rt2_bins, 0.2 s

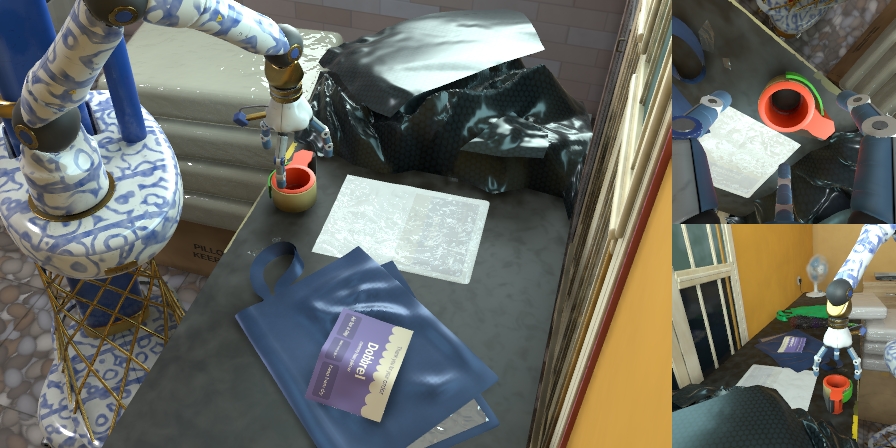R 152 410 111, 1 0 -100, -77 63 -1, 128, tips 0 -72 146, 62 36 147, -62 36 147. Camera 1258 6 1071, -65 29 -70, 43 90 -2

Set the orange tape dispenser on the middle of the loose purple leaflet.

0 126 128 108 128 128 129 39 128 133 129 125 126 128 131 126 128
